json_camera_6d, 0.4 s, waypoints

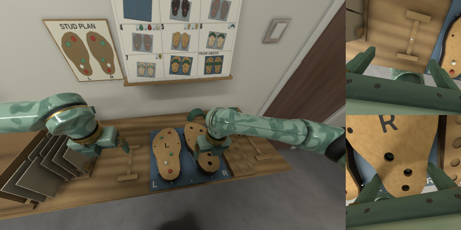R 147 170 487, 0 74 68, 98 -12 13, 93. L -222 129 404, -1 63 77, 99 -11 10, 110. Base. Head 0 43. Camera 507, 0 -74 -68
{"right": {"position": [0.147, 0.170, 0.487], "rotation": [-0.173, -0.667, 0.725, 0.985, -0.116, 0.128], "gripper": 0.093}, "left": {"position": [-0.222, 0.129, 0.404], "rotation": [-0.145, -0.767, 0.625, 0.989, -0.106, 0.101], "gripper": 0.110}, "base": [0.000, 0.000, 0.000], "head": [0.000, 0.743]}

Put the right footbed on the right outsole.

{"right": {"position": [0.147, 0.183, 0.499], "rotation": [-0.164, -0.666, 0.727, 0.986, -0.116, 0.116], "gripper": 0.083}, "left": {"position": [-0.222, 0.130, 0.404], "rotation": [-0.145, -0.767, 0.625, 0.989, -0.105, 0.101], "gripper": 0.110}, "base": [0.000, 0.000, 0.000], "head": [-0.002, 0.743]}
